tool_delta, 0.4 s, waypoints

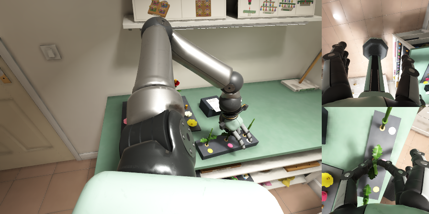R 332 544 448, 35 93 15, 55 -7 -83, 11, tips 0 -16 145, 23 84 142, 0 12 146, -23 84 142. L -433 311 -88, 0 100 0, 7 0 100, 126, tips 0 76 145, 23 -74 147, 0 -74 147, -23 -74 147. Base. Head -86 41. Camera 644, 0 65 76, 100 0 0

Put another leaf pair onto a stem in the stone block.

R499500503500500500489t500502499i500500500m500497499r500500500 L500500500500500500500 B500500500
